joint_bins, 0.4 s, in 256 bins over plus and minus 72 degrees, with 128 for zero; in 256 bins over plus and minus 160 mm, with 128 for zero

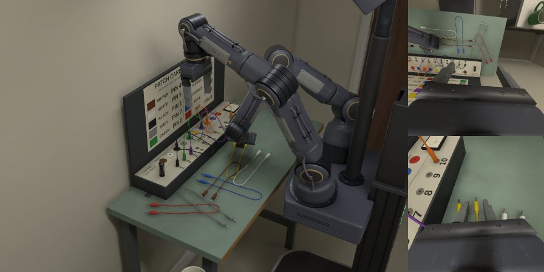R joints -36 67 -7 96 -60 71 -24, 449 -122 37, 17 -75 -64, -97 -22 0, 32. L joints 15 17 34 63 -29 111 10, 434 282 433, -7 -1 -100, 1 100 -1, 100. Torso joints 517. Base. Camera -248 1397 1110, 43 -73 -53, -86 -51 0

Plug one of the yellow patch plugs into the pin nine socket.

129 133 127 126 127 126 130 51 128 128 128 128 128 128 128 232 128 128 128 128
